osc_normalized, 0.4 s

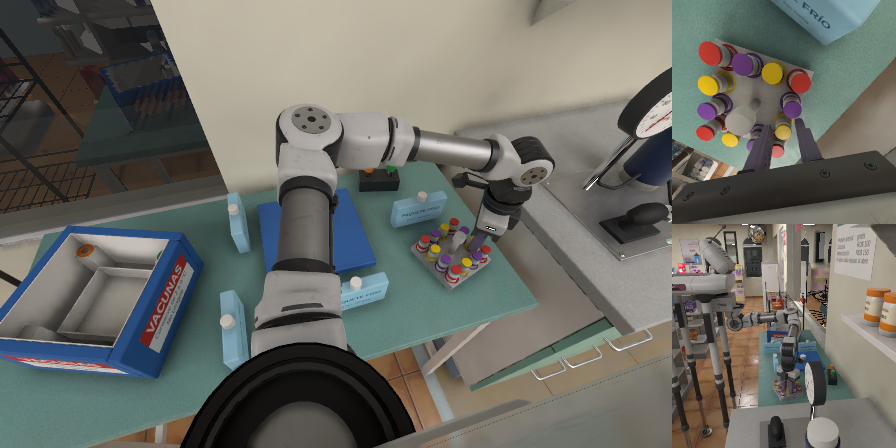R 525 -428 54, 0 0 -100, 74 -68 0, 31. Base. Head -16 52. Camera 243 -21 598, 59 -17 -79, -27 -96 0

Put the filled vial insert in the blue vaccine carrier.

[0.005, 0.077, 0.364, -0.002, 0.000, 0.190, 0.44, 0.000, 0.000, 0.000, 0.000, 0.000]
